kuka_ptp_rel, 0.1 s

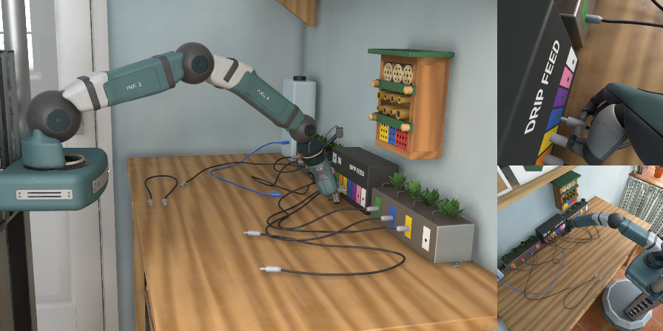R joints -22 65 61 29 129, 766 299 33, 47 69 -55, 6 -65 -76, 1, tips 19 35 106, 18 57 108, 7 46 62. Torso joints 649. Base. Camera 371 -1303 479, 8 97 -22, 100 -8 2

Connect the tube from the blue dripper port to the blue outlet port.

PTP_REL {A1 -0.01, A2 0.12, A3 -0.34, A4 0.21, A5 0.01}
GRIP(0.5)
